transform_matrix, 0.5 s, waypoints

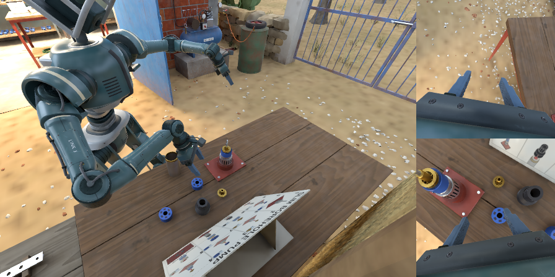R 472 -154 101, 42 1 -91, 2 -100 0, 77. L 533 440 196, 47 20 -86, 40 -91 1, 64. Base. Camera 603 -638 725, -14 71 -69, 98 18 -1
right matrix: 0.908 0.024 0.418 0.472 0.024 -1.000 0.007 -0.154 0.418 0.004 -0.908 0.101; gripper: 0.077
left matrix: 0.787 0.404 0.466 0.533 0.353 -0.915 0.197 0.440 0.506 0.010 -0.862 0.196; gripper: 0.064
base: 0.000 0.000 0.000

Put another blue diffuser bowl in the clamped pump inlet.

right matrix: 0.912 0.081 0.401 0.455 0.076 -0.997 0.030 -0.194 0.402 0.003 -0.915 0.070; gripper: 0.082
left matrix: 0.787 0.404 0.466 0.533 0.353 -0.915 0.197 0.441 0.506 0.009 -0.862 0.196
